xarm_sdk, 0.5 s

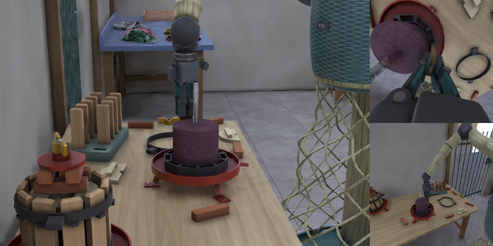R 725 34 929, 0 0 -100, -9 -100 0, 13. Base. Camera 1421 1436 1363, -42 -86 -29, -90 44 0
arm.set_servo_cartesian([725.1, 33.8, 929.2, 179.7, -0.1, -4.9])
arm.set_gripper_position(100)
base.move(0.0, 0.0, 0.0)

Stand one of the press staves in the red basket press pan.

arm.set_servo_cartesian([725.4, 32.5, 928.9, 179.9, -0.6, -4.9])
arm.set_gripper_position(215)
base.move(0.2, 0.0, 0.0)
